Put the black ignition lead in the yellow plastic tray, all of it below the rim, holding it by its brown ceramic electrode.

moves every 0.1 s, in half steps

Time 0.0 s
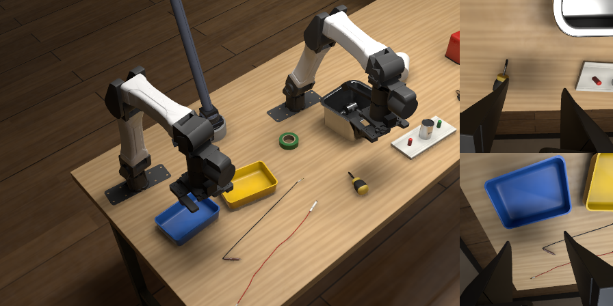C545 R459767483499600502585500553075 L581771537499600502584500554075

R500500500500500500460
R503500497500496500460
R507502490500490500460
R520506474499476498481
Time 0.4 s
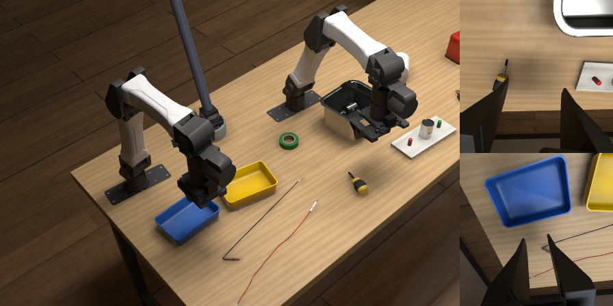C545 R460767482499600502583500556029 L581771537499600502584500554075

R535512455497458497500
R548520441497444497500
R556526434497436497500
R560536431498434499500
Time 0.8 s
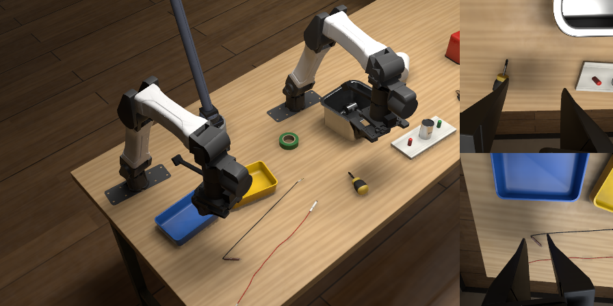C545 R468771471500600501559499581029 L581771537499600502584500554075

R559546429498432499500
R558560432498436501500
R554570433498438501500
R548578443498448501500
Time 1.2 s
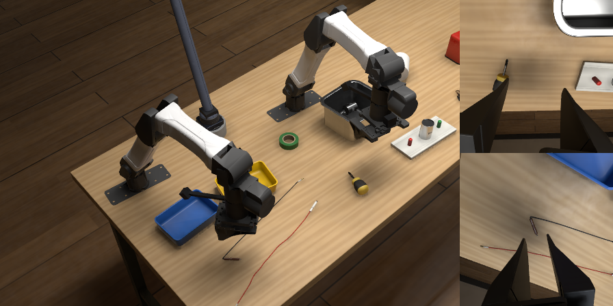C545 R477781459501600500523500597029 L581771537499600502584500554075

R536580457498460501500
R524566475501476502500
R513546488501486502500
R503530497
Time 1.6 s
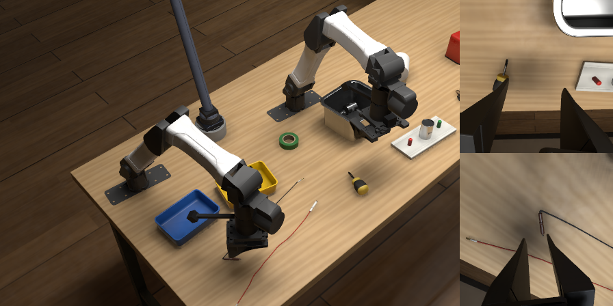C545 R481791454501600499509500600029 L581771537499600502584500554075

R502520499
hold
hold
R499516504
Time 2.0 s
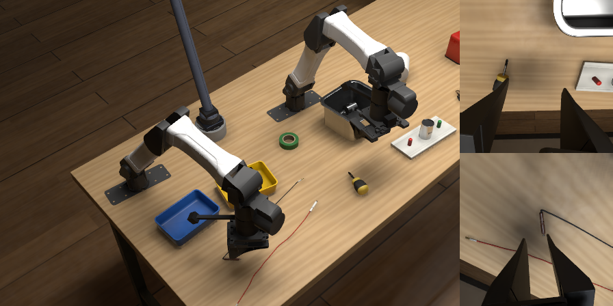C545 R481791454501600499509501600029 L581771537499600502584500554075

R502520508501500504500
R503524510501502504500
R505532511501508504500
R505540511501512504500
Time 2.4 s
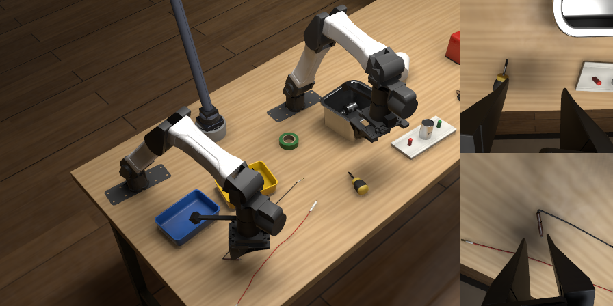C545 R482794455501600499512501599029 L581771537499600502584500554075

R503544510501512504500
R500544508
R498544507
R498542507
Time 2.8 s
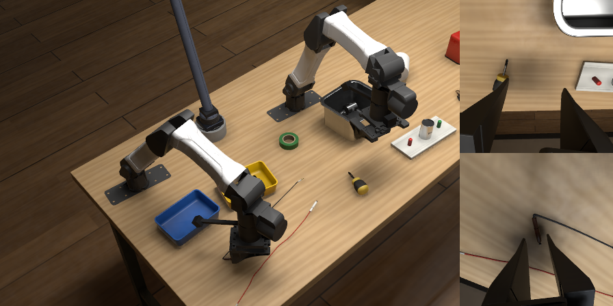C545 R483800456501600499516501599029 L581771537499600502584500554075

R498534507
R499526504
hold
R497516505
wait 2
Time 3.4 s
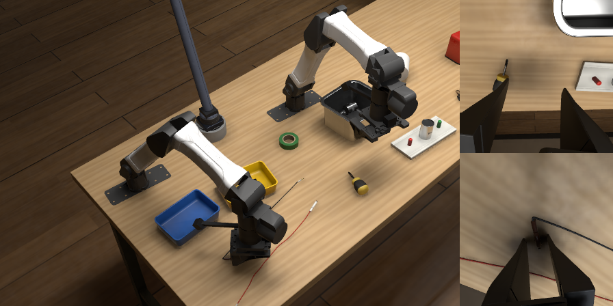C545 R483802456501600499516501599029 L581771537499600502584500554075

R497516505501502504496
hold
R497516505501500504496
hold
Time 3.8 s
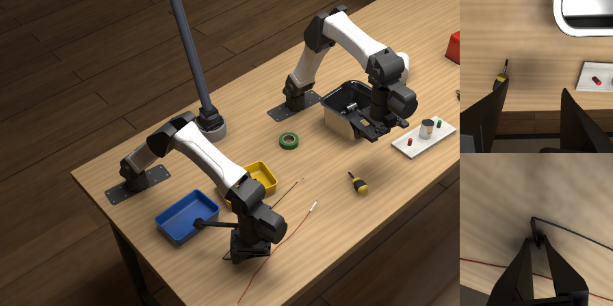C545 R483802456502600499517500599021 L581771537499600502584500554075

R497516503501500504496
hold
R497516503499500504496
hold
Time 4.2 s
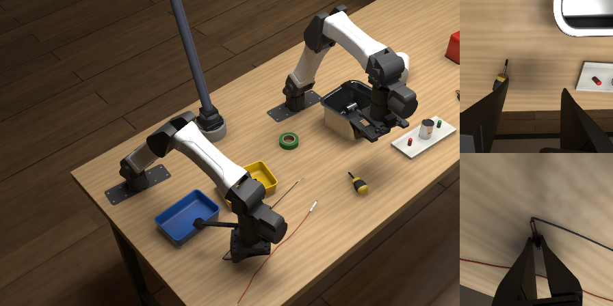C545 R483802456501600499517501599013 L581771537499600502584500554075

R497516503501500502496
hold
R499516502501500502497
hold
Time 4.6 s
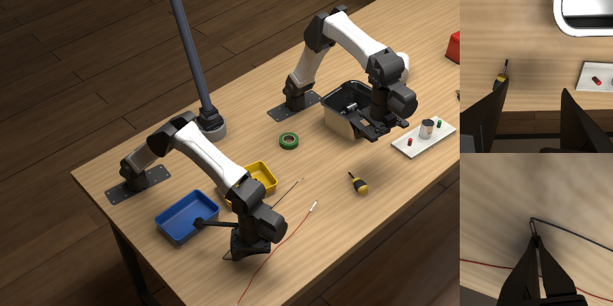C545 R483802456501600499517500599006 L581771537499600502584500554075

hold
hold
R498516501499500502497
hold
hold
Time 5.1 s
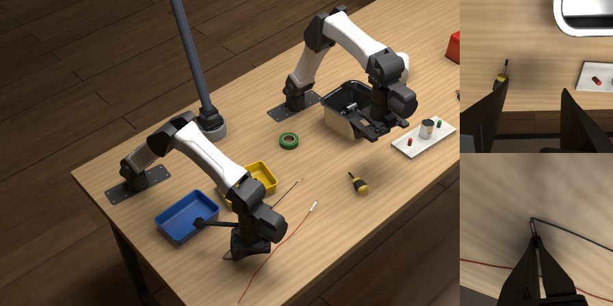C545 R483802456501600499517501599005 L581771537499600502584500554075

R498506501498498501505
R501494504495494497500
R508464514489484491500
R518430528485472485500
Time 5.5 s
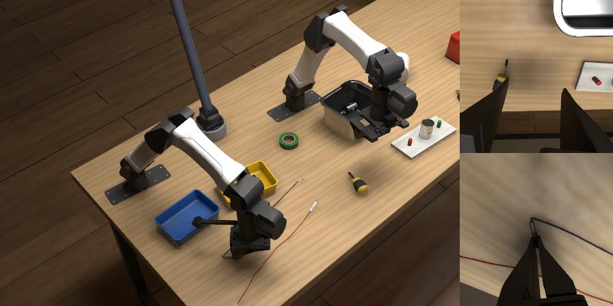C545 R483800458504600497511502599006 L581771537499600502584500554075

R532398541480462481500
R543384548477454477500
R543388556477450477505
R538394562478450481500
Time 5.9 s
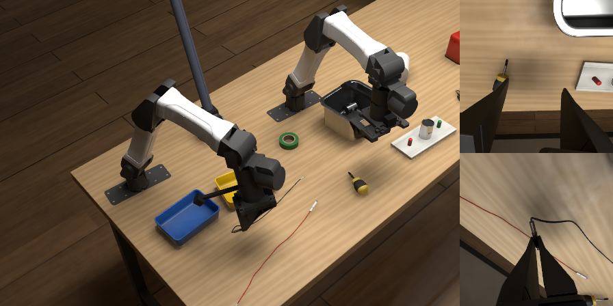C545 R491780467520597488484515597006 L581771537499600502584500554075

R534398567481450483505
R533398572481450483500
R531396574481450483500
R531394574481452483500
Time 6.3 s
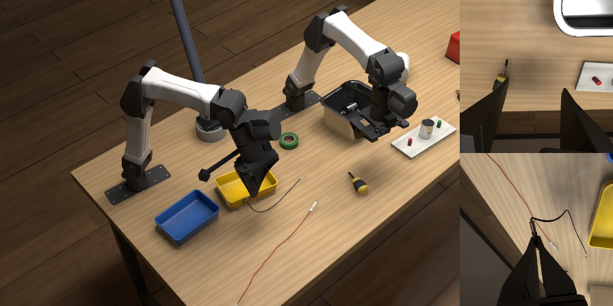C545 R498763480534593486457529586006 L581771537499600502584500554075

R529388575480452481500
R529382575479452477500
R524376576478452475500
R520376578478454475500
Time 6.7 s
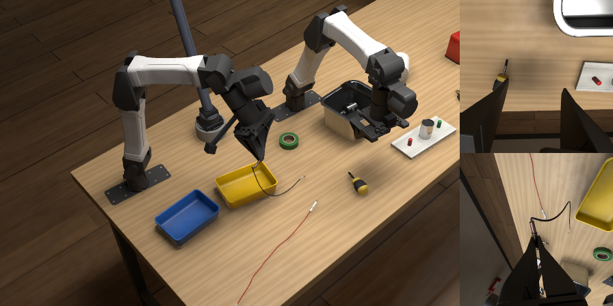C545 R504744494550586488439544565006 L581771537499600502584500554075

R515376577478454475500
R513380575478456475500
R509378574480458474500
R505378576480460472500
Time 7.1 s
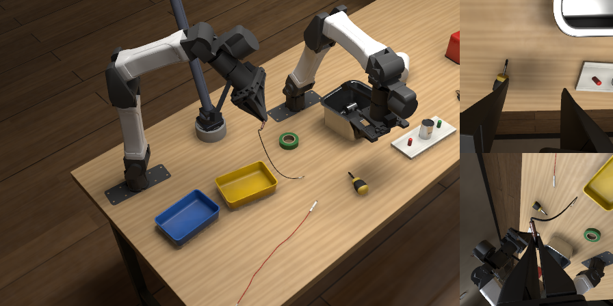C545 R507723508564576495432560541006 L581771537499600502584500554075

R498376575481462470500
R490378574481464470500
R481382566483466469500
R476390557486470471500
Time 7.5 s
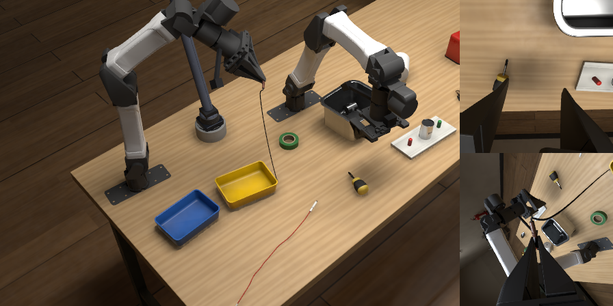C545 R507704522577564504437575519006 L581771537499600502584500554075

R473408545489476474500
R471424537491482476500
R472452527495488481500
R478472519496492485500
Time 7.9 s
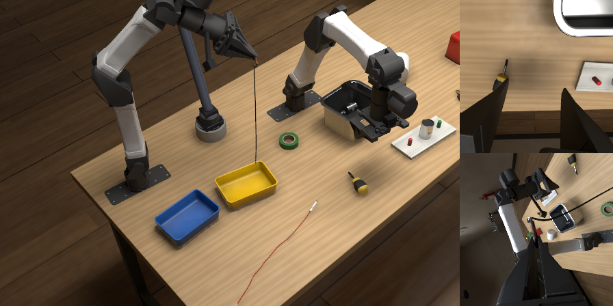C545 R503693528584554510445583509006 L581771537499600502584500554075

R486488510
R493496506
R497498503499498496500
R499498502
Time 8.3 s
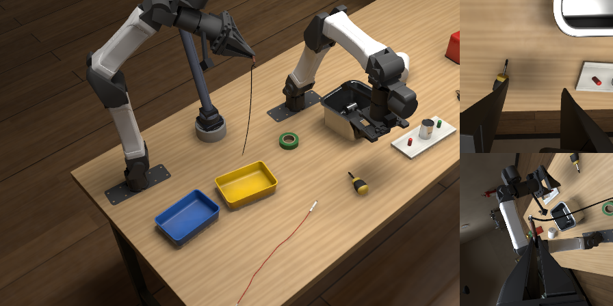C545 R502693529584552511447584508006 L581771537499600502584500554075

hold
hold
hold
hold
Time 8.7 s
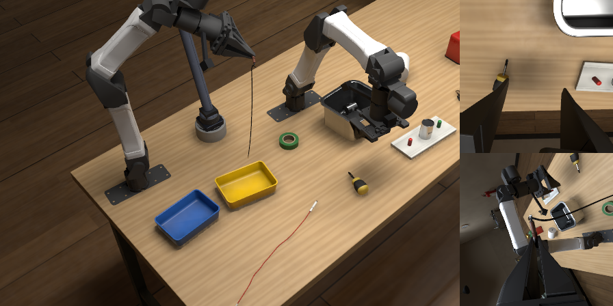C545 R502693529584552511447584508006 L581771537499600502584500554075

hold
hold
hold
hold
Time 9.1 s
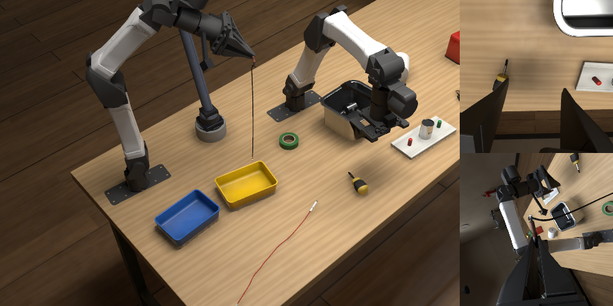C545 R502693529584552511447584508006 L581771537499600502584500554075

hold
hold
hold
hold
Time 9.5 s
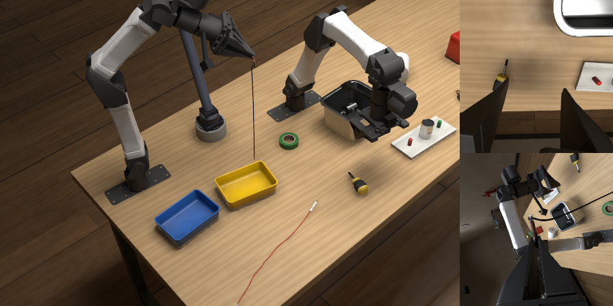C545 R502693529584552511447584508006 L581771537499600502584500554075

hold
hold
hold
hold
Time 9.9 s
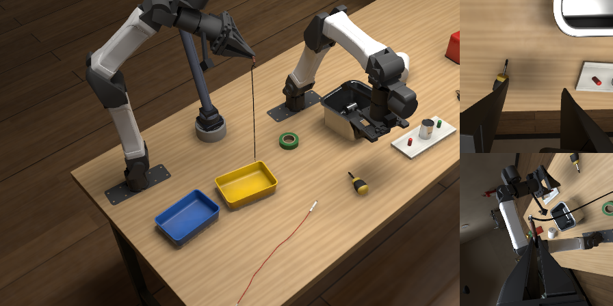C545 R502693529584552511447584508006 L581771537499600502584500554075

hold
hold
R501498502499498498500
R503506503498498501500
R510522506497496503500
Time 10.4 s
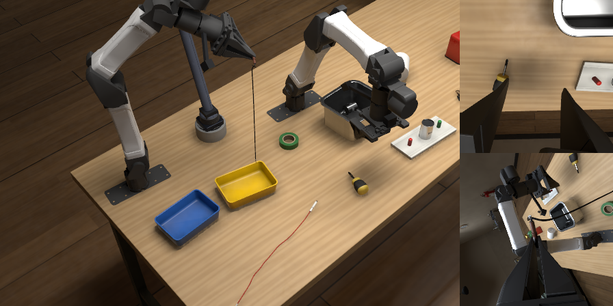C545 R502694529584553511446584508006 L581771537499600502584500554075

R518540503495498505500
R519554501494498508500
R513558494494498510500
R501556483493498510500
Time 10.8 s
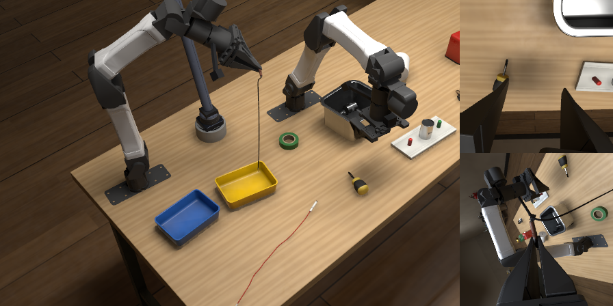C545 R506705529580560510440580505006 L581771537499600502584500554075

R492552471491502511500
R480548460489504513500
R473544458487504514500
R467542451487504514500
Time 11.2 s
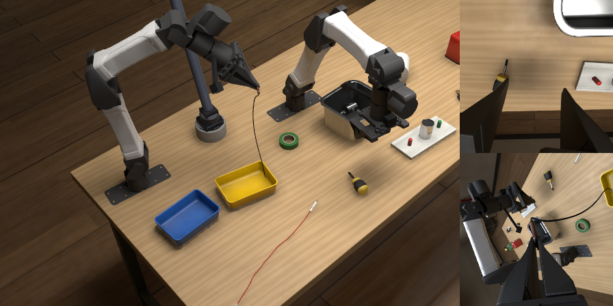C545 R503714522574567504433574501006 L581771537499600502584500554075

R464544448487504514500
R463544444488506516500
R464544446490506515500
R464546448490504517500
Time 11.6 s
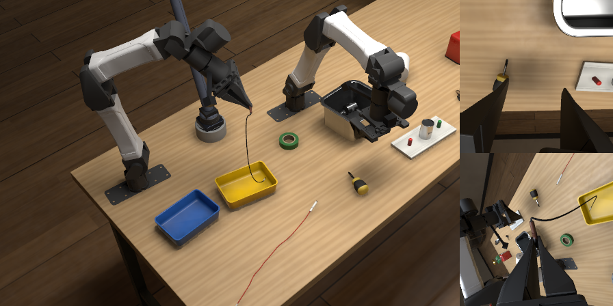C545 R497722512568574496426567498006 L581771537499600502584500554075

R467550449491504519500
R469552449491504519500
R471556450493504521500
R475566455498506521500
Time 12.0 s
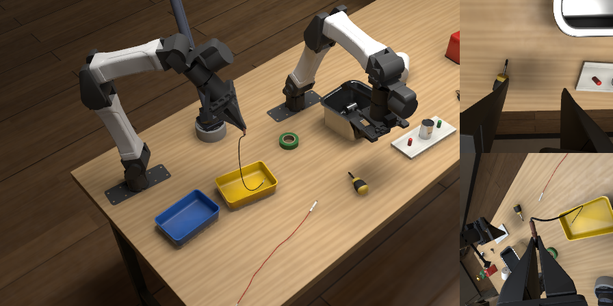C545 R493732503558581490418558497006 L581771537499600502584500554075

R481576464500506523500
R488590480507510525500
R495600497511512526500
R498604515517518524500
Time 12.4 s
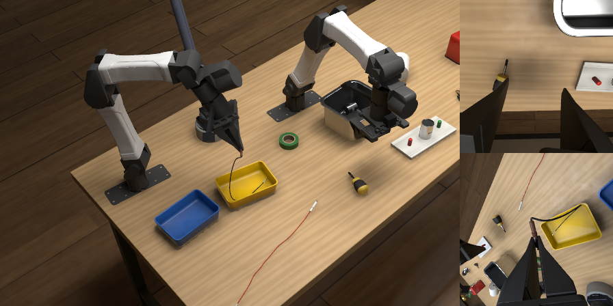C545 R491747500544589491411545505006 L581771537499600502584500554075

R499602525519522522500
R503596539522528519500
R509594545522532519500
R514592544522538519500
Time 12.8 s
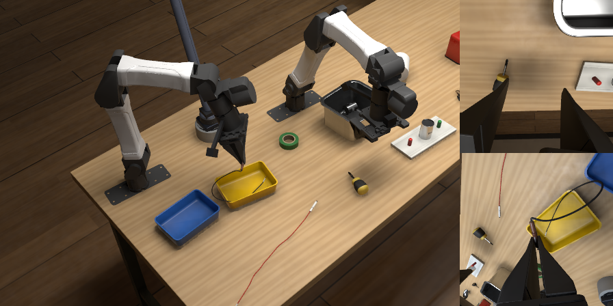C545 R491764506532595495409532527006 L581771537499600502584500554075

R522590540520542519500
R530584531518548518500
R536574525517554516500
R547556518516560512500
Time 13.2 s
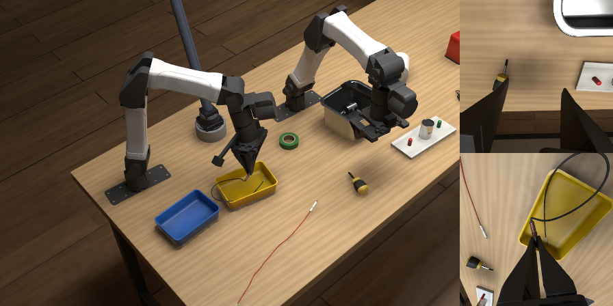C545 R496779511520598498421517559006 L581771537499600502584500554075

R549544511513564511500
R547534505513566509500
R542530503511568509500
R539522497512570511500
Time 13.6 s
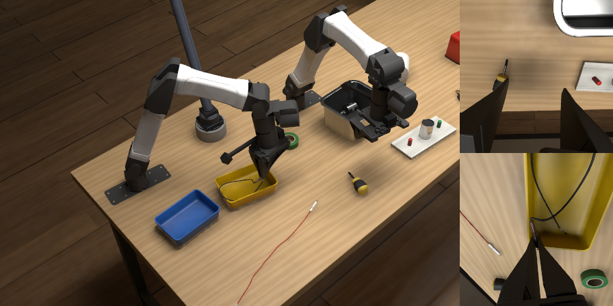C545 R504785513514599498452508587006 L581771537499600502584500554075

R535514492510570512500
R533508491509572510500
R532506495507572509500
R531504498507570509500
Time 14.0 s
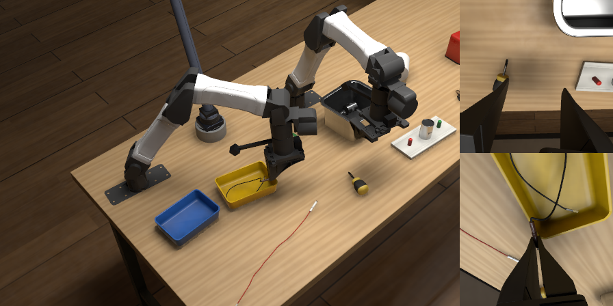C545 R511785512508600498495502600006 L581771537499600502584500554075

R527504501507564509500
R521504500504548507500
R512506499504532505500
R506506498
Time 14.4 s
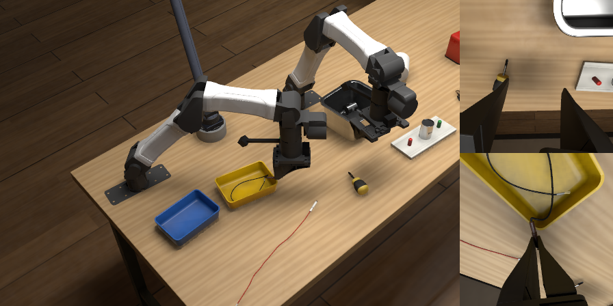C545 R514785512504600499522500598006 L581771537499600502584500554075

hold
R501506498501504502500
hold
hold
R496506499
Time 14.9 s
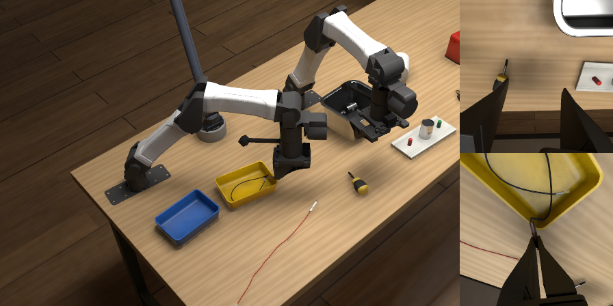C545 R514785512504600499523500597006 L581771537499600502584500554075

R488506501
R473510508501502504500
R458506514
R453498517
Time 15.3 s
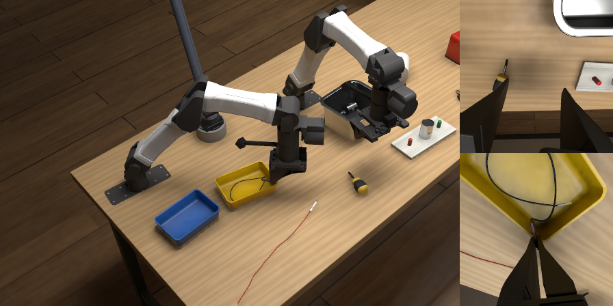C545 R510789514500600500523500597006 L581771537499600502584500554075

R454494521499502496500
R455502525
R455516525499500498500
R460532520500500500500
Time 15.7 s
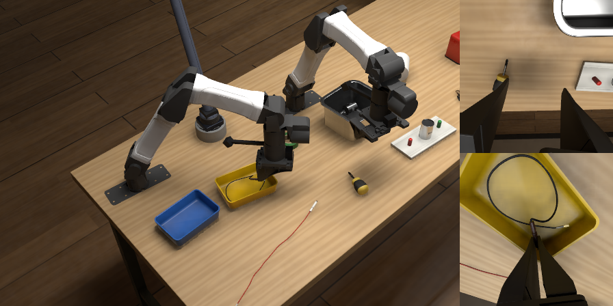C545 R501790517501600500524500597006 L581771537499600502584500554075

R470540513501500502500
R483540507
R493532506
R499522504
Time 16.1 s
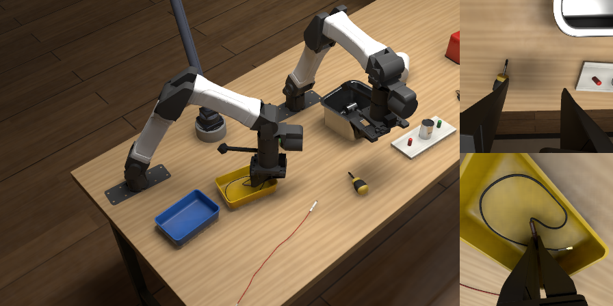C545 R497798518500600500524500597006 L581771537499600502584500554075

R499514504
R499508504
hold
hold
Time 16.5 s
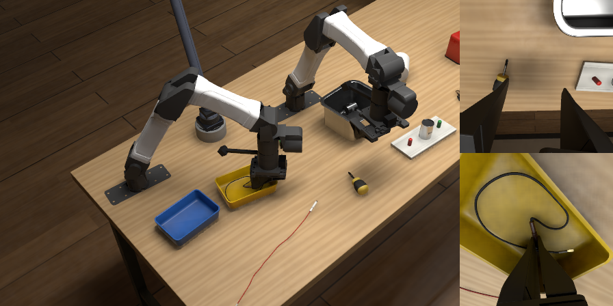C545 R498800518501600500524500597006 L581771537499600502584500554075

R497504505501500502513
hold
hold
hold
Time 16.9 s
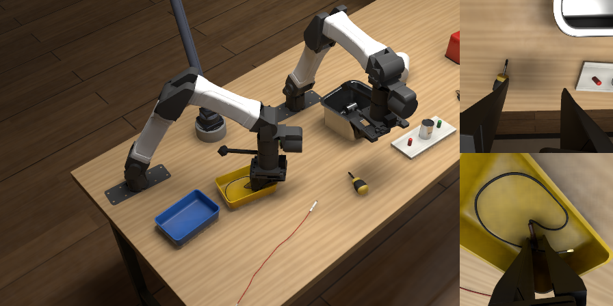C545 R498800518501600500524500597019 L581771537499600502584500554075

hold
hold
R497500505
R495492505
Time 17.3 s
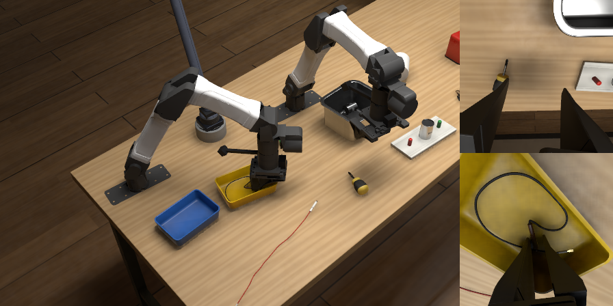C545 R498799518500600500524500597019 L581771537499600502584500554075

R493470506
R491438507
R488406508
R478386510
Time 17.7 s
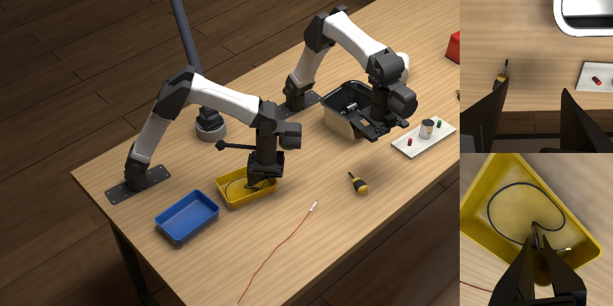C545 R495792519497600500524501597019 L581771537499600502584500554075

R466384512
R455394509
R456416506
R469444507
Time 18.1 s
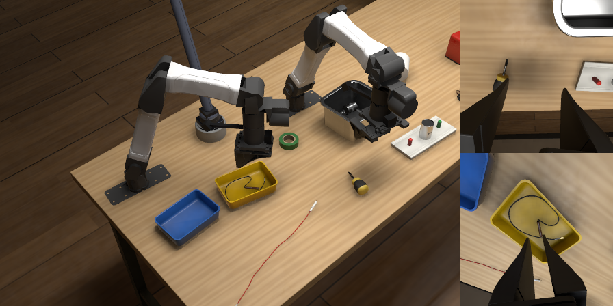C545 R487775520498600500524500597019 L581771537499600502584500554075

R483468507
hold
R499486504
hold
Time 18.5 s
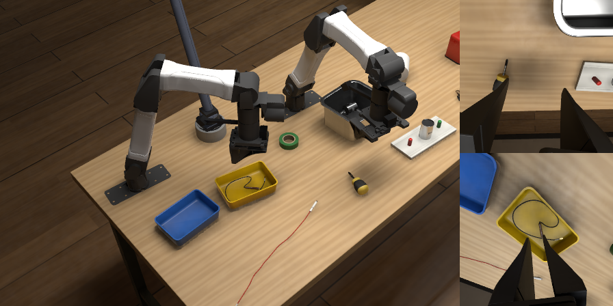C545 R485772520498600500524500597019 L581771537499600502584500554075

hold
hold
hold
hold
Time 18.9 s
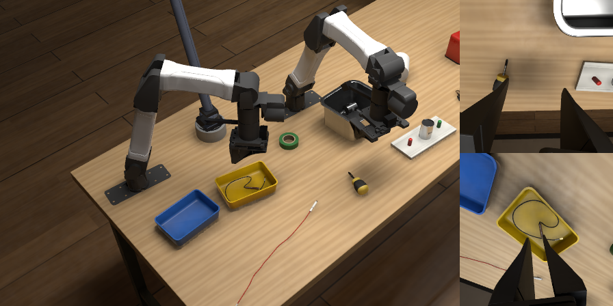C545 R485772520498600500524500597019 L581771537499600502584500554075

hold
hold
hold
hold
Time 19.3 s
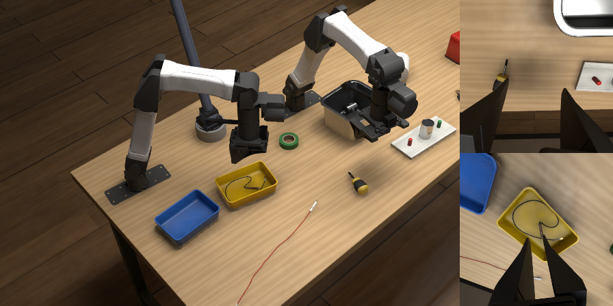C545 R485772520498600500524500597019 L581771537499600502584500554075

done
